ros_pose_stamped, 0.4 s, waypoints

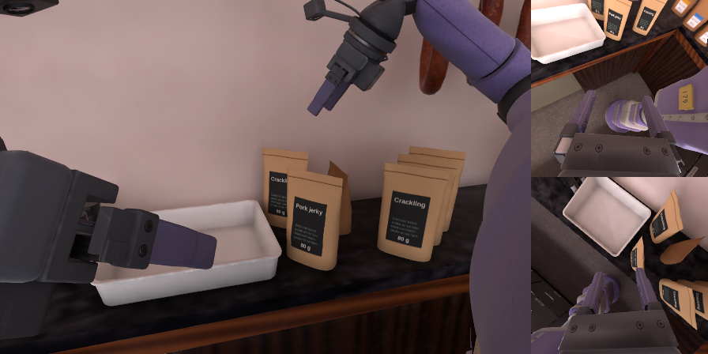R 312 -334 328, 56 2 -83, 1 -100 -2, 46. L 267 46 304, 6 -79 -61, -98 -16 11, 68. Camera 118 144 406, 50 -79 -36, -85 -53 -2
right_pose: {position: {x: 0.3125, y: -0.3342, z: 0.3277}, orientation: {x: -0.956, y: -0.002, z: -0.293, w: 0.012}}
right_gripper: {position: 0.0460}
left_pose: {position: {x: 0.2670, y: 0.0458, z: 0.3043}, orientation: {x: 0.699, y: -0.563, z: 0.300, w: 0.323}}
left_gripper: {position: 0.0680}

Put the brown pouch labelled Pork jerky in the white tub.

right_pose: {position: {x: 0.3379, y: -0.3722, z: 0.2569}, orientation: {x: -0.950, y: 0.013, z: -0.312, w: -0.004}}
left_pose: {position: {x: 0.2666, y: 0.0454, z: 0.3045}, orientation: {x: 0.698, y: -0.564, z: 0.301, w: 0.324}}
